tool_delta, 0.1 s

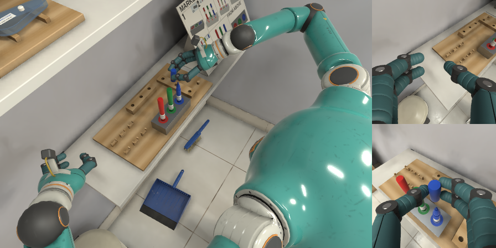R -46 595 619, -86 49 -10, -12 -1 99, 13, tips 0 -15 145, 12 15 146, -12 16 146. L -286 567 295, -21 57 79, 97 2 24, 29, tips 0 24 145, 12 -23 146, -12 -22 146. Base. Camera 790, -1 82 57, 100 2 0

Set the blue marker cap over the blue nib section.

R500501500500500500487t500505498i500496499m500495499 L500500500500500500501t500500500i500499500m500500500 B500500500
